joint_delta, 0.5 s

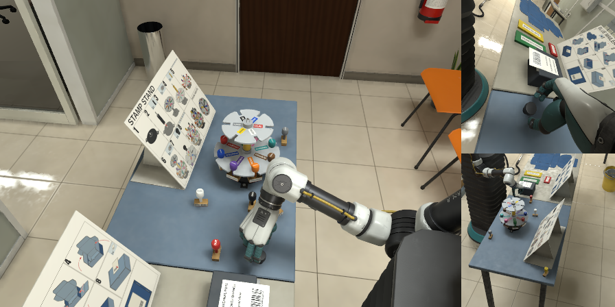R joints 10 2 99 39 -98 -69, 415 -140 58, 0 0 -100, 20 98 0, 44, tips 15 17 124, 24 77 125, 7 77 125, -10 40 66, -21 39 60. Torso joints 445. Base. Camera 303 319 888, 27 -65 -71, -93 -37 -1

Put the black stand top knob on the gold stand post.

R498497464494530476500t500500500i500500500m500500500r500500499l500500500 B500500500
